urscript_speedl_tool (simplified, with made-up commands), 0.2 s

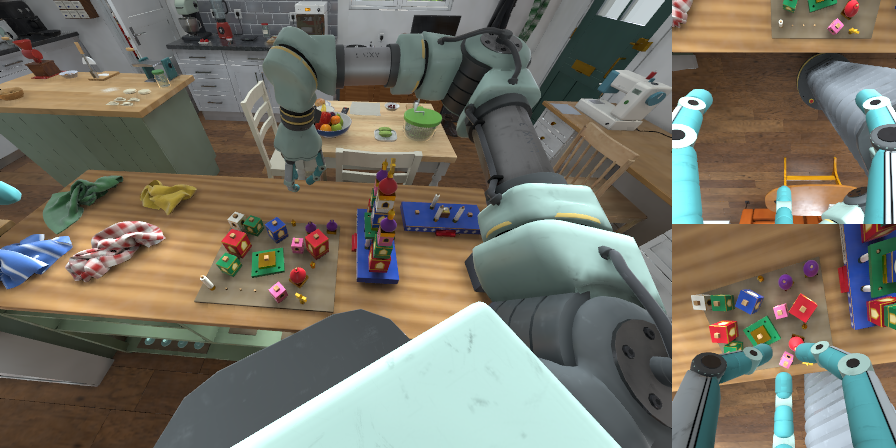R -85 339 426, -10 99 11, 65 15 -75, 27, tips 0 -22 146, 19 11 147, -19 11 146. L -384 138 119, 0 100 0, 90 0 44, 142, tips 0 82 147, 71 -41 147, -71 -41 147. Base. Head -26 49. Camera 670, 0 76 65, 100 0 0

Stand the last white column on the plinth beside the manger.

right: speedl(in_tool([-0.196, -0.043, 0.137, 0.01, -0.06, -0.15]), a=5)
right: rq_move(205)
right: set_thumb([0.000, 0.000, 0.000])
right: set_index([0.000, 0.000, 0.000])
right: set_middle([0.000, 0.000, 0.000])
left: speedl(in_tool([0.000, -0.002, 0.000, 0.00, 0.00, 0.00]), a=5)
left: rq_move(0)
left: set_thumb([0.000, 0.000, 0.000])
left: set_index([0.000, 0.000, 0.000])
left: set_middle([0.000, 0.000, 0.000])
set_base([0.000, 0.000, 0.00])
set_head([0.00, 0.00])
